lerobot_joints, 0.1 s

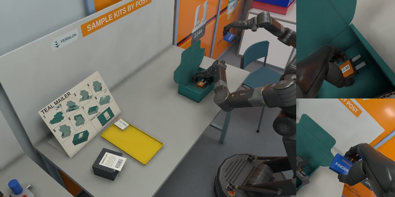R joints 65 50 -41 124 46 -83 45, 496 -186 342, 37 8 -93, 91 20 37, 45, tips 14 17 124, 21 76 125, 4 77 125, -13 76 122, -27 74 109. L joints 51 3 -64 70 12 -74 61, 565 -38 23, 4 0 -100, -100 -2 -4, 59, tips 15 -10 125, 21 -84 125, 4 -84 126, -13 -85 122, -27 -86 109. Torso joints 371. Base. Camera -95 1246 1125, 50 -55 -66, -75 -66 -2
{"right_j1.pos": 65.0, "right_j2.pos": 49.5, "right_j3.pos": -41.5, "right_j4.pos": 124.2, "right_j5.pos": 46.4, "right_j6.pos": -82.8, "right_j7.pos": 44.6, "right_grip.pos": 47, "right_thumb_x.pos": 14.2, "right_thumb_y.pos": 16.6, "right_thumb_z.pos": 124.1, "right_index_x.pos": 20.5, "right_index_y.pos": 76.3, "right_index_z.pos": 125.2, "right_middle_x.pos": 3.8, "right_middle_y.pos": 76.7, "right_middle_z.pos": 124.8, "right_ring_x.pos": -12.9, "right_ring_y.pos": 76.4, "right_ring_z.pos": 121.6, "right_little_x.pos": -27.2, "right_little_y.pos": 73.6, "right_little_z.pos": 108.9, "left_j1.pos": 51.5, "left_j2.pos": 2.8, "left_j3.pos": -64.2, "left_j4.pos": 70.4, "left_j5.pos": 12.4, "left_j6.pos": -74.2, "left_j7.pos": 61.1, "left_grip.pos": 61, "left_thumb_x.pos": 14.8, "left_thumb_y.pos": -10.0, "left_thumb_z.pos": 124.5, "left_index_x.pos": 21.0, "left_index_y.pos": -83.5, "left_index_z.pos": 125.4, "left_middle_x.pos": 4.4, "left_middle_y.pos": -83.8, "left_middle_z.pos": 125.8, "left_ring_x.pos": -12.9, "left_ring_y.pos": -84.5, "left_ring_z.pos": 121.6, "left_little_x.pos": -27.2, "left_little_y.pos": -86.4, "left_little_z.pos": 109.5, "t1.pos": 370.9, "forward.pos": 0.0, "left.pos": 0.0, "turn_left.pos": 0.0}

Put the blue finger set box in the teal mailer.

{"right_j1.pos": 65.0, "right_j2.pos": 49.6, "right_j3.pos": -41.5, "right_j4.pos": 124.2, "right_j5.pos": 46.4, "right_j6.pos": -82.8, "right_j7.pos": 44.6, "right_grip.pos": 32, "right_thumb_x.pos": 14.7, "right_thumb_y.pos": 36.2, "right_thumb_z.pos": 120.1, "right_index_x.pos": 20.5, "right_index_y.pos": 65.2, "right_index_z.pos": 123.5, "right_middle_x.pos": 4.0, "right_middle_y.pos": 71.7, "right_middle_z.pos": 123.8, "right_ring_x.pos": -12.7, "right_ring_y.pos": 73.5, "right_ring_z.pos": 121.6, "right_little_x.pos": -27.2, "right_little_y.pos": 73.4, "right_little_z.pos": 108.9, "left_j1.pos": 51.9, "left_j2.pos": 2.9, "left_j3.pos": -63.9, "left_j4.pos": 71.1, "left_j5.pos": 12.7, "left_j6.pos": -75.1, "left_j7.pos": 60.8, "left_grip.pos": 61, "left_thumb_x.pos": 14.8, "left_thumb_y.pos": -10.2, "left_thumb_z.pos": 124.5, "left_index_x.pos": 21.0, "left_index_y.pos": -83.0, "left_index_z.pos": 125.4, "left_middle_x.pos": 4.4, "left_middle_y.pos": -84.0, "left_middle_z.pos": 125.8, "left_ring_x.pos": -12.9, "left_ring_y.pos": -84.7, "left_ring_z.pos": 121.6, "left_little_x.pos": -27.1, "left_little_y.pos": -86.3, "left_little_z.pos": 109.5, "t1.pos": 370.9, "forward.pos": 0.1, "left.pos": 0.2, "turn_left.pos": 0.0}
